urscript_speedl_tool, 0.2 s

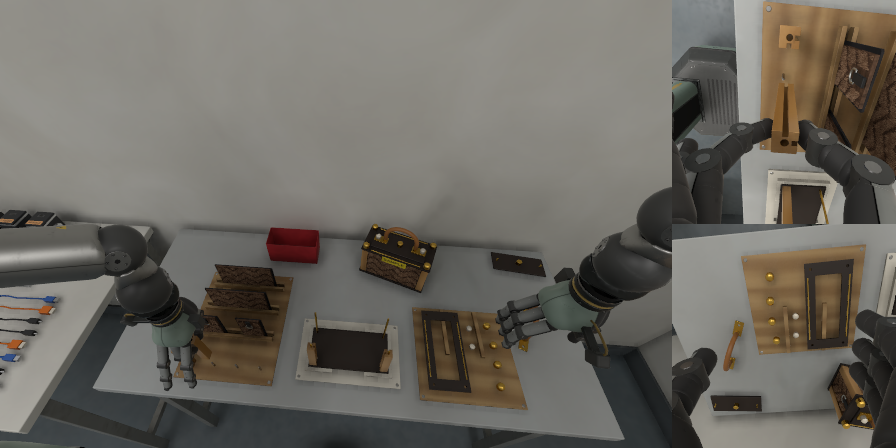R 376 558 227, 0 100 1, -100 -1 9, 108, tips 0 -64 145, 23 62 147, 0 62 147, -23 62 147. L -305 670 252, 0 100 1, 8 -1 100, 12, tips 0 16 144, 23 -87 141, 0 -13 146, -23 -78 144. Base. Camera 828, 0 75 66, 100 0 0

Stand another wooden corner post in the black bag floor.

speedl(in_tool([0.002, 0.001, -0.001, 0.00, 0.00, 0.00]), a=5) # right
rq_move(36) # right
set_thumb([0.000, 0.000, 0.000]) # right
set_index([0.000, 0.000, 0.000]) # right
set_middle([0.000, 0.000, 0.000]) # right
set_ring([0.000, 0.000, 0.000]) # right
speedl(in_tool([-0.032, 0.006, -0.223, 0.03, -0.02, -0.11]), a=5) # left
rq_move(255) # left
set_thumb([0.000, 0.000, 0.000]) # left
set_index([0.000, 0.009, 0.006]) # left
set_middle([0.000, 0.000, 0.000]) # left
set_ring([0.000, 0.000, 0.000]) # left
set_base([0.000, 0.000, 0.00])
